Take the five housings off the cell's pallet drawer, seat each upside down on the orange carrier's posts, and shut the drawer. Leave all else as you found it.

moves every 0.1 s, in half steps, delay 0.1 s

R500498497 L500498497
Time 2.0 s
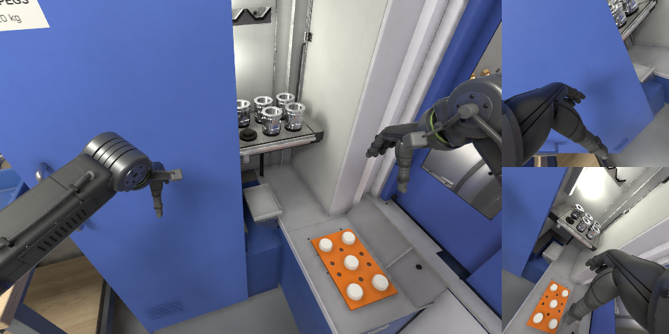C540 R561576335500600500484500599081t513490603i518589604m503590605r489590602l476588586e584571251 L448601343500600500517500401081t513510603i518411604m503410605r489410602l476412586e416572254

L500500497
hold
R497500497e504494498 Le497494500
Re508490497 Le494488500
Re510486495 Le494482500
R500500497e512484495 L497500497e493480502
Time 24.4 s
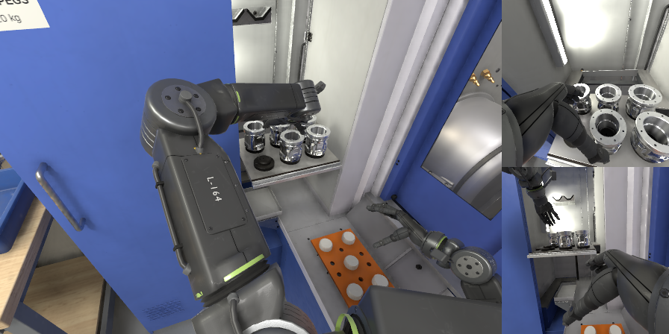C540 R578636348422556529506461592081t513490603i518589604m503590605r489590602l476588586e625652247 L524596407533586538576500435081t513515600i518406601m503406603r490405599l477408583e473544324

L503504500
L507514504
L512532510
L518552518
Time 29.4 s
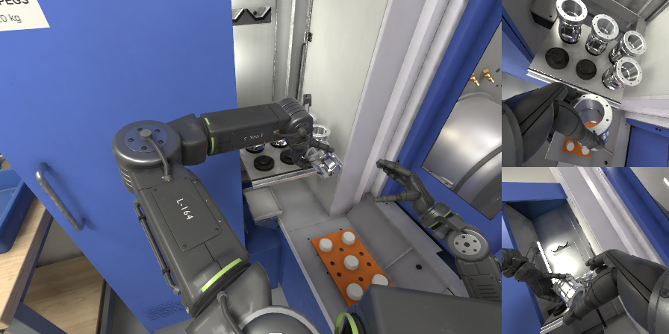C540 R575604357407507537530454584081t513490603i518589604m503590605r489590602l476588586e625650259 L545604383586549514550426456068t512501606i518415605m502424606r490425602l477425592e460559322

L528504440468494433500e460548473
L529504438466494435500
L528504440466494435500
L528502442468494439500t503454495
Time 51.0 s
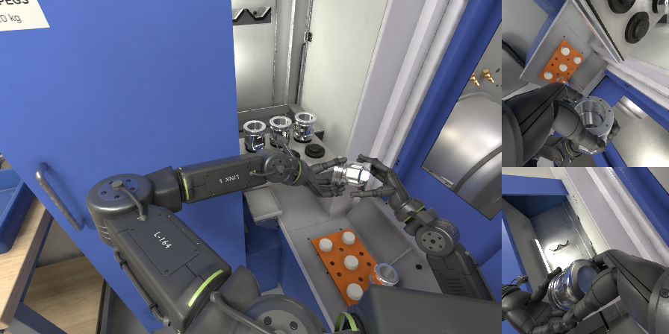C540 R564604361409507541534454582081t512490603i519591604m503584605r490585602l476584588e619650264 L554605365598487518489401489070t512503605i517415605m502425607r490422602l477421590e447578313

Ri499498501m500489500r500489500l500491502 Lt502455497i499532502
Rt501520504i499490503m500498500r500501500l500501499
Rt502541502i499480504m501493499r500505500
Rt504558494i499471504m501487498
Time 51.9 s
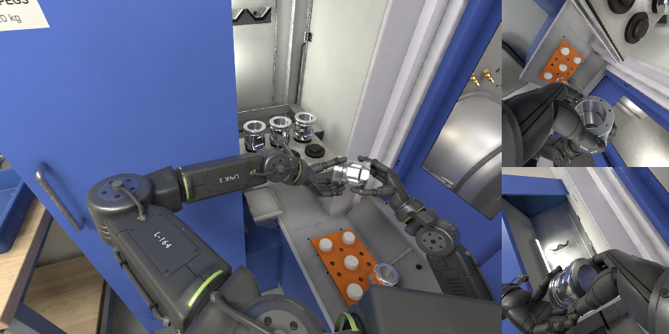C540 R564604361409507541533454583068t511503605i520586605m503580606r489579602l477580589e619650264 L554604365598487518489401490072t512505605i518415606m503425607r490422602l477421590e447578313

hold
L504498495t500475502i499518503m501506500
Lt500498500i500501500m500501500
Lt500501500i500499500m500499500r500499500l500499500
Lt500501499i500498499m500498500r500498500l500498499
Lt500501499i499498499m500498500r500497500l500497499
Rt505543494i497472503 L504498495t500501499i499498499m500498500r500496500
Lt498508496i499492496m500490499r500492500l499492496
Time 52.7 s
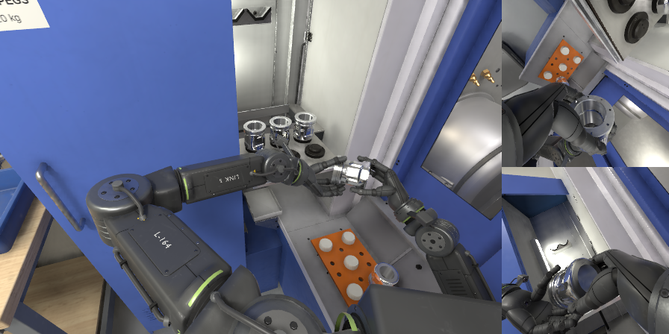C540 R564604361409507541533455583068t511503605i519586605m503580606r489579602l477580589e619650264 L554604365597487518488401489076t512507603i518412605m502423607r490420602l477420590e447578313

Lt500510496i500490494m501485498r500487497l500491495
Li500489493m501485496r500488497
Lt501503499i500491493
R507496495 L498500496t501499501i500500499l500497498
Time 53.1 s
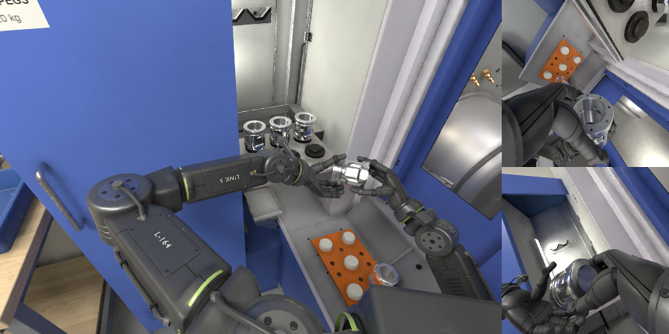C540 R564604361409507541534455583068t512503605i518586605m502579606r489579602l477580589e619650264 L554604365597486518488401489081t512516600i518403600m503408604r490406600l477411585e447578313

R516494490 L490500494i500504502l499497498
R530500483500498497500 L476500498502500504500t500499501l499497498
R542512475498498490500 L456500505504498511500i500503502
R547536469495496478500 L441496520508498525500
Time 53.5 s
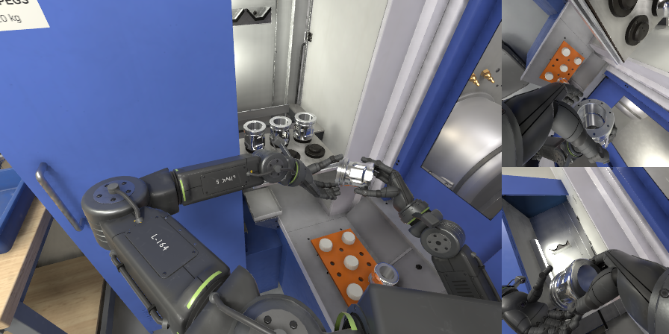C540 R567605360409508540533454583068t512503605i518586605m502579606r489579602l477580589e621650263 L551605365598488518490401489081t513515601i517406601m503405603r490405599l476408583e446578311

R540566466491492461500 L431490541512496542500
R530592465487490444500 L427482561516494555500e505456504
R521606466484488436500 L425478575518494565500
R517614467482486432500 L426476584520492569500
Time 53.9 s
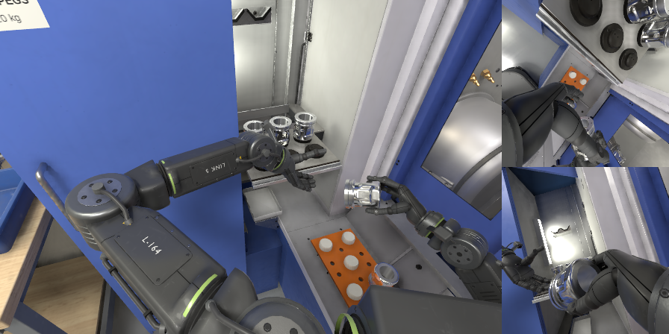C540 R573618354413533535517453587068t512503605i518586605m502579606r489579602l477580589e636647258 L539604373597511520515403482081t513515601i517406602m503405603r490405599l476407583e444574309

R514618468482486429500t503543494i498473503m503481498 L426476584520492572500
R514618468482486429500 L426476584520492572500
R513618466482488429500 L427476582521492571500
R512618468483488430500 L429476584521490571500
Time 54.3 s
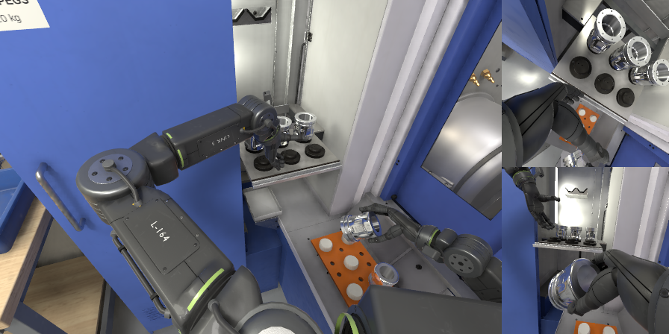C540 R576641348433571523491462592068t512503605i519586605m502579606r490579602l477580589e647642257 L525602388584548527554421472081t513515601i517406602m503405603r490405599l476407583e449566314

R510620467482486429500 L430478582523490572500e554454538
R509620468482486429500 L431478583521490573500e561446536
R509620468483486430500 L431478583521492573500e568440534
R508616470484488436500 L433480582521492571500e572444533
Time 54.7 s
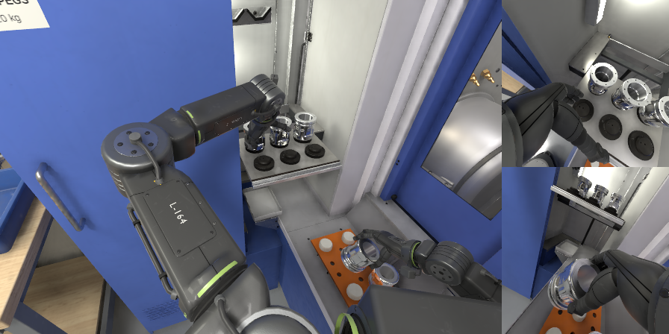C540 R579664342468594509471481594068t512503605i519586605m503579606r490579602l477580589e648641259 L511599404556574538583455467081t513515601i517406602m503405603r490405599l476407583e457559320

R506608474487490447500 L436480575519492567500
R503588481491494461500 L447484562517494557500
R502564488495496478500 L462488541513494540500
R501538493 L478492523510496525500
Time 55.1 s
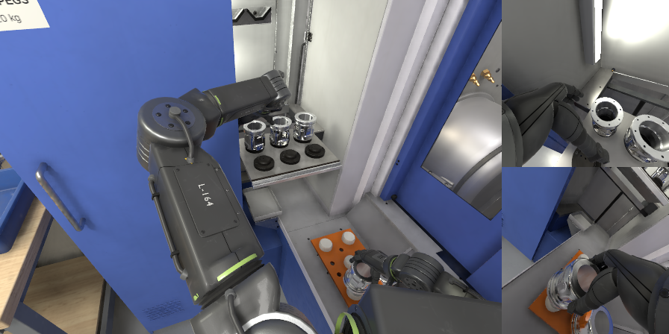C540 R581684338498600501463499593067t512503605i519586605m503579606r490579602l477580589e643643262 L499597417524585547594491467081t513515601i517406602m503405603r490405599l476407583e468551325

hold
L499496502503500505500
hold
hold
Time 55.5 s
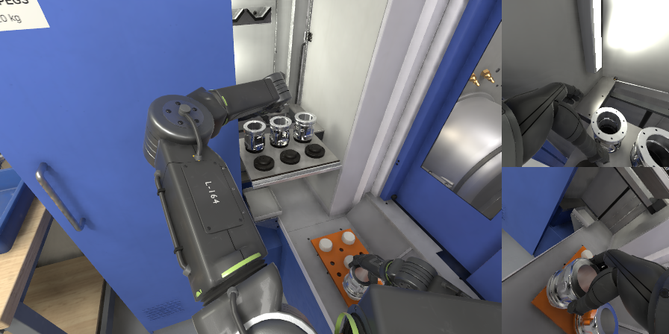C540 R581687338501600500462500593067t512503605i519586605m503579606r490579602l477580589e642644261 L497596419517585550595500468081t513515601i517406602m503405603r490405599l476407583e471551326

hold
hold
R500496500
R500494500
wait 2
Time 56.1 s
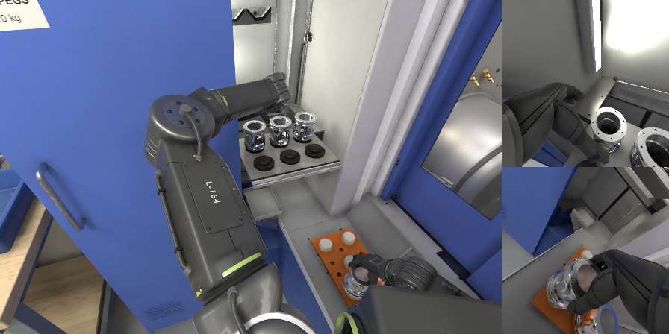C540 R581687338500600500462500593067t512503605i519586605m503579606r490579602l477580589e642644261 L497596420517585550595500468081t513515601i517406602m503405603r490405599l476407583e471551326

hold
R503502500500500497500 L502508504
R506510502500500494500 L504520511
R509524502499500492500 L507540522
R510534503501500490500 L508552531
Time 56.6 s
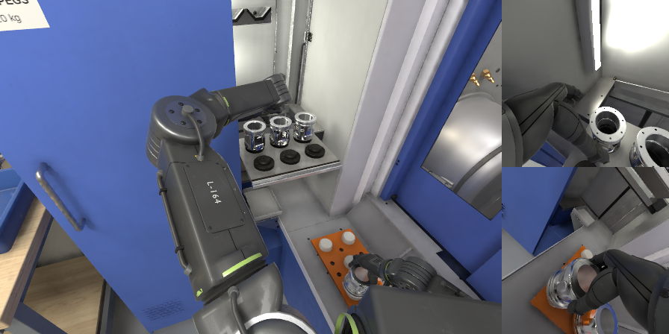C540 R581688338502600500462501593067t512503605i519586605m503579606r490579602l477580589e641644262 L498598421517585550595500468081t513515601i517406602m503405603r490405599l476407583e472552327

R508540499 L511560533
R504540498501500496500 L510556532
R503536497 L510544525
R501532498 L507530516
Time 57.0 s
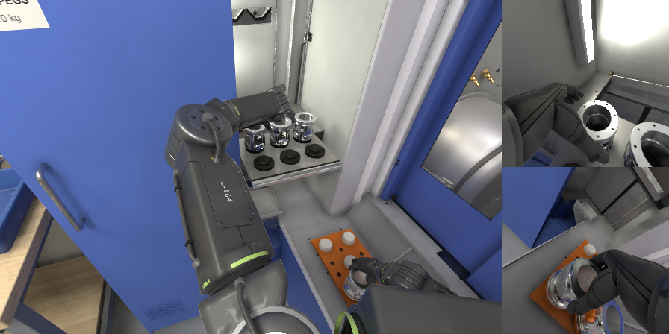C540 R583695339507600500462503593067t512503605i519586605m503579606r490579602l477580589e640645261 L499608427517585550595500468081t513515601i517406602m503405603r490405599l476407583e477558332

R501524498500500500500 L505516507
R498514499
R498506499
L500498497
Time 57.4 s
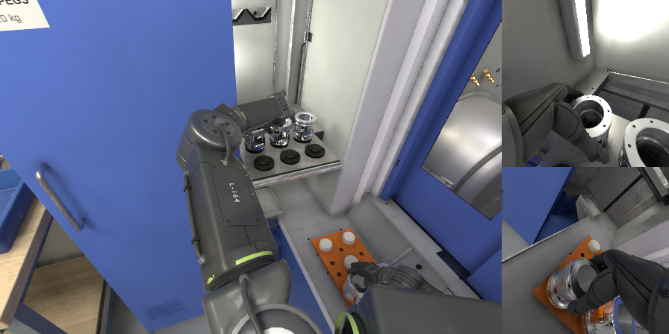C540 R583700339507600500462503593067t512503605i519586605m503579606r490579602l477580589e638646261 L500612429517585550595500468081t513515601i517406602m503405603r490405599l476407583e480561333

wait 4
L498500499
hold
hold
L498498499
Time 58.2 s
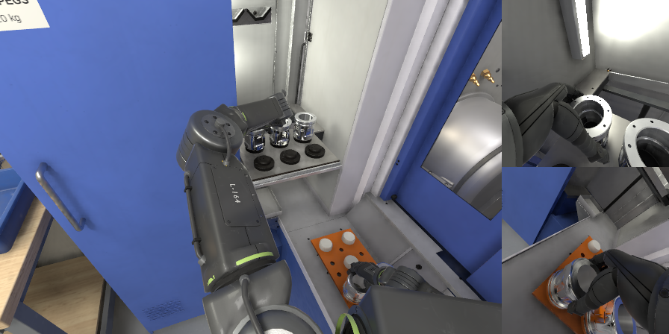C540 R583700339507600500462503593067t512503605i518586605m503579606r490579602l477580589e638646261 L500612429517585550595500468081t513515601i517406602m503405603r490405599l476407583e481561333

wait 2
Rt502532498i498480503m501486499 Lt500497502i500503502m500503502r500503502l500506504
Rt500511501i499493502m500495500 Lt500495503i500505503m500505503r500505503l500507505
Rt500499500i500501500m500501500 Li500506503m500505502r500505502
Rm500501500r500502500 Li500506502m500506501r500506501l501503502
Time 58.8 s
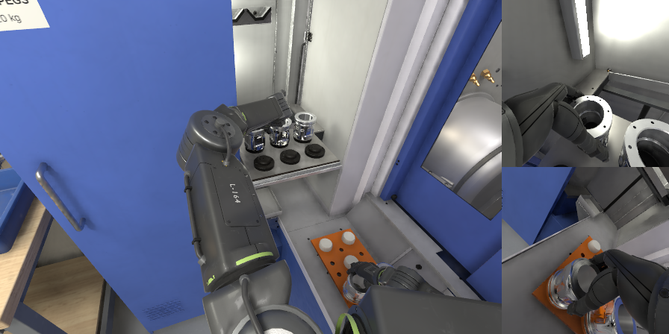C540 R583700339507600500462503593070t511501605i518588605m503579606r490579602l477580589e638646261 L500612430517585550595500468081t512513602i517409604m503409605r490408602l476413586e481561333

Rt500501501i500499500m501502500r500503500l500501500 Lt500499500i500505501m500506500r500505500l501504502
Rt501501501i500499500m500503500r500504500l500502499 Li500504501m500505500r500506500l500504502
Rt501497500m500508500r500507500l500506497 Li500506500m500505500r500506500
Rt502496499m500508499r500507500l500507496 Lt500501500i500506500m500505500r500506500l500504502
